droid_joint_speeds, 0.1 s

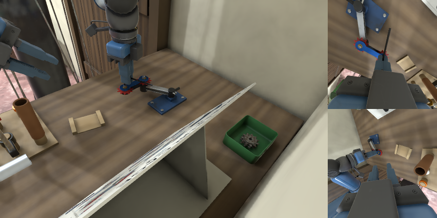R joints 8 -8 121 50 -109 10, 380 -96 1035, 4 72 -69, 5 -69 -72, 26. L joints -21 -5 111 0 -105 44, 378 101 920, 0 0 -100, 38 -92 0, 3. Torso joints 797. Base. Camera 808 -184 1276, -51 53 -68, 68 73 6

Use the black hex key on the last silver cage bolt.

[0.00, 0.01, -0.01, 0.00, 0.00, 0.00, 0.72, -0.01, 0.02, -0.06, 0.00, 0.03, 0.01, 1.00, 0.000, 0.000, 0.000, 0.00]
